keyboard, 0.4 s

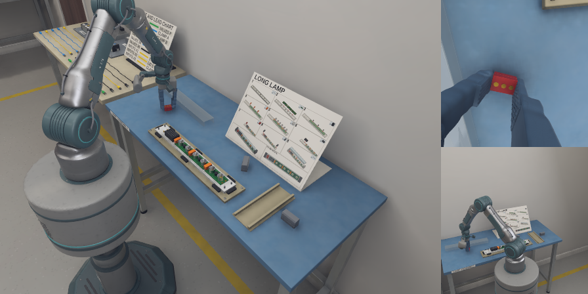R -266 829 1303, -7 100 -3, -96 -8 -29, 35. Base. Camera 853, 1 64 77, 100 -1 0

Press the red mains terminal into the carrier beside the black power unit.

> d4 r29 s41 q4 x34
